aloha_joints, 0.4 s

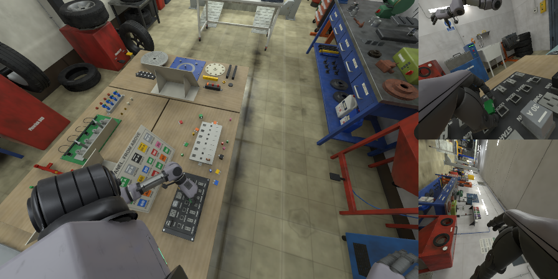R joints -11 52 135 154 46 -163, 508 -376 1269, 72 -62 -30, 67 53 52, 96, tips 15 -12 123, 26 105 124, 5 106 125, -16 106 122, -40 102 103. L joints -30 18 108 71 -76 -76, 171 185 891, -19 -31 -93, -31 92 -24, 21, tips 15 -22 124, 23 -72 126, 5 -43 74, -11 -40 66, -27 -38 60. Torso joints 667. Base. Camera 201 51 1763, 31 38 -87, 78 -63 0
[-0.518, 0.311, 1.878, 1.235, -1.330, -1.329, 0.22, 0.015, -0.022, 0.124, 0.023, -0.072, 0.126, 0.005, -0.043, 0.074, -0.011, -0.040, 0.066, -0.027, -0.038, 0.060, -0.199, 0.899, 2.351, 2.692, 0.805, -2.846, 1.00, 0.015, -0.012, 0.123, 0.026, 0.105, 0.124, 0.005, 0.106, 0.125, -0.016, 0.106, 0.122, -0.040, 0.102, 0.103, 0.667, 0.000, 0.000, 0.000]

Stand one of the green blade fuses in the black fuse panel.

[-0.517, 0.311, 1.878, 1.235, -1.330, -1.330, 0.00, 0.015, -0.030, 0.125, 0.022, -0.062, 0.126, 0.005, -0.043, 0.074, -0.011, -0.040, 0.066, -0.027, -0.038, 0.059, -0.199, 0.900, 2.351, 2.692, 0.805, -2.845, 1.00, 0.015, -0.012, 0.123, 0.026, 0.105, 0.124, 0.005, 0.106, 0.125, -0.016, 0.106, 0.122, -0.040, 0.102, 0.103, 0.667, 0.000, 0.000, 0.000]
